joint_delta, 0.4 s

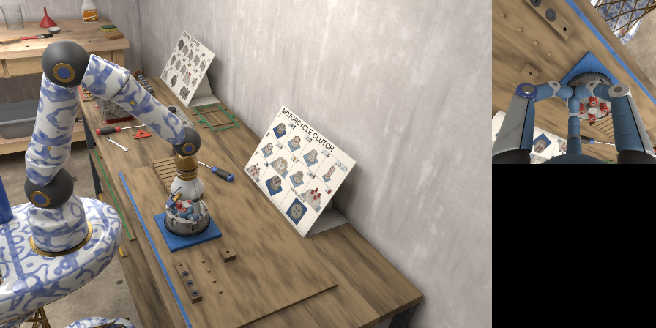R joints 37 11 15 127 -5 43 -114, 377 -139 137, 0 -1 -100, -8 100 -1, 5, tips 0 -11 132, 9 5 132, -9 5 132. Torso joints 535. Base. Camera -36 -923 919, 51 66 -56, 82 -57 7

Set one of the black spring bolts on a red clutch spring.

R525535613464452514221495t500505497i493496495m506496495 B500500500
